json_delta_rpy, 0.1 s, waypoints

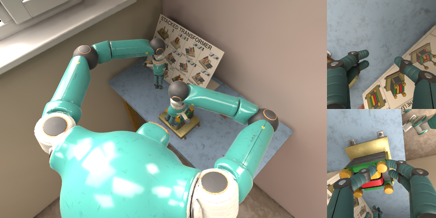R 337 -33 115, 9 4 -100, -79 61 -5, 20, tips 0 -18 145, 12 16 146, -12 21 146. L 541 135 76, -1 0 -100, 98 18 -1, 49, tips 0 34 146, 12 -32 147, -12 -32 147. Base. Camera -96 -184 916, 48 24 -84, 37 -93 -6

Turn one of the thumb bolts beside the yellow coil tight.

{"right": {"position": {"x": 1.1, "y": 2.0, "z": 0.3}, "rotation": {"roll": -4.3, "pitch": -0.1, "yaw": 42.3}, "grip": 0.19, "thumb": {"thumb_x": 0.0, "thumb_y": -3.2, "thumb_z": 0.5}, "index": {"index_x": 0.0, "index_y": 3.9, "index_z": 0.5}, "middle": {"middle_x": 0.0, "middle_y": -0.3, "middle_z": 0.0}}, "left": {"rotation": {"roll": 0.0, "pitch": 0.0, "yaw": -0.1}, "thumb": {"thumb_x": 0.0, "thumb_y": -0.1, "thumb_z": -0.1}, "index": {"index_x": 0.0, "index_y": 0.0, "index_z": -0.4}, "middle": {"middle_x": 0.0, "middle_y": -0.8, "middle_z": -0.1}}}
